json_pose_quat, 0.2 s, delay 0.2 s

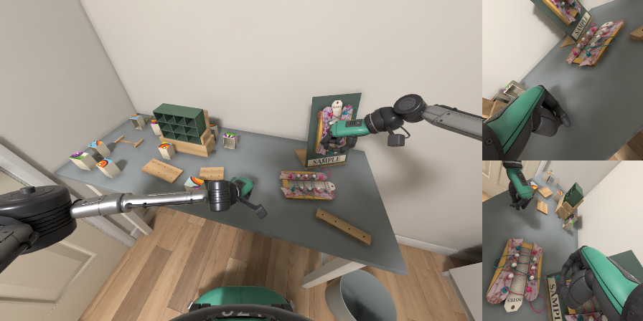R 538 -315 153, 11 -1 -99, 46 88 4, 0, tips 18 39 106, 19 50 108, 7 45 63, -10 43 56, -22 42 51. L 421 -15 18, 5 -3 -100, -89 46 -6, 0, tips 10 -55 114, 21 -29 112, 7 -45 64, -10 -43 57, -22 -41 52. Base. Head 0 41. Camera 121 0 538, 69 0 -72, 0 -100 0
{"right": {"position": [0.538, -0.315, 0.153], "rotation": [0.057, 0.240, 0.969, 0.009], "gripper": 0.000, "thumb": [0.018, 0.039, 0.106], "index": [0.019, 0.050, 0.108], "middle": [0.007, 0.045, 0.063], "ring": [-0.010, 0.043, 0.056], "little": [-0.022, 0.042, 0.051]}, "left": {"position": [0.421, -0.015, 0.018], "rotation": [0.015, -0.519, 0.854, -0.025], "gripper": 0.000, "thumb": [0.010, -0.055, 0.114], "index": [0.021, -0.029, 0.112], "middle": [0.007, -0.045, 0.064], "ring": [-0.010, -0.043, 0.057], "little": [-0.022, -0.041, 0.052]}, "base": [0.000, 0.000, 0.000], "head": [0.000, 0.720]}

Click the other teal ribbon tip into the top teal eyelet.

{"right": {"thumb": [0.018, 0.046, 0.103], "index": [0.020, 0.044, 0.104], "ring": [-0.010, 0.042, 0.056], "little": [-0.021, 0.042, 0.051]}, "left": {"gripper": 0.003, "thumb": [0.012, -0.031, 0.124], "index": [0.020, -0.053, 0.125], "middle": [0.006, -0.046, 0.063], "ring": [-0.010, -0.044, 0.055], "little": [-0.021, -0.042, 0.051]}}
